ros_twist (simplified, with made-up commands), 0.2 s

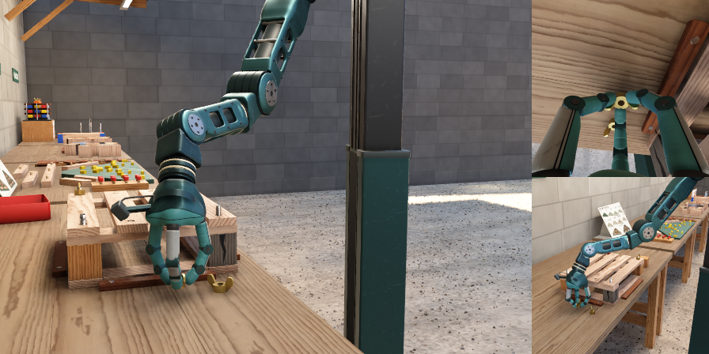R 300 486 31, 0 -1 -100, -1 -100 1, 18, tips 0 -16 151, 16 9 152, -15 9 152. Base. Camera 173 1365 306, -2 -99 -13, -100 2 0

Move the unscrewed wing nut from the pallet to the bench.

twist: {linear: {x: -0.002, y: 0.000, z: -0.056}, angular: {x: 0.01, y: 0.01, z: -0.02}}
gripper: {position: 0.003}
thumb: {thumb_x: 0.000, thumb_y: 0.000, thumb_z: 0.000}
index: {index_x: 0.000, index_y: 0.000, index_z: 0.000}
middle: {middle_x: 0.000, middle_y: 0.000, middle_z: 0.000}
cmd_vel: {linear: {x: 0.000, y: 0.000}, angular: {z: 0.00}}
